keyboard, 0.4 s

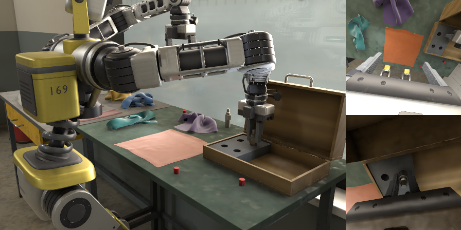R 265 383 1027, 0 100 1, 61 0 -79, 23. L 24 138 1174, 0 100 0, 62 0 -78, 110. Base. Camera 1207, 0 28 96, 100 1 0

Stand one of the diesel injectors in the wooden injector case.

R> f4 x23
